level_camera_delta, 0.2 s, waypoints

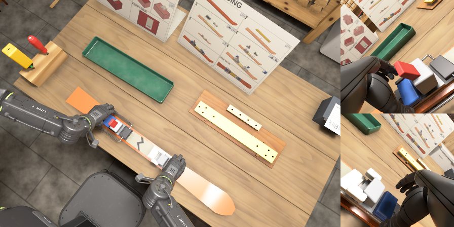R 17 898 6, 0 100 0, 58 0 82, 67, tips 13 -1 105, 18 79 105, 3 79 105, -10 79 102, -23 80 90. L -238 899 188, 0 100 0, -58 0 -81, 66, tips 13 0 105, 18 -79 106, 4 -79 105, -10 -79 102, -24 -80 90. Base. Camera 972, 2 97 23, 100 -2 0

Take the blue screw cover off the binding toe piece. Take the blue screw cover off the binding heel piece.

R501522501500501501495t500502500i500497500m500498500r500498500l501499500 L501522501501500500496t500496500i500501500m500502500r500502500l500502501 B500500500
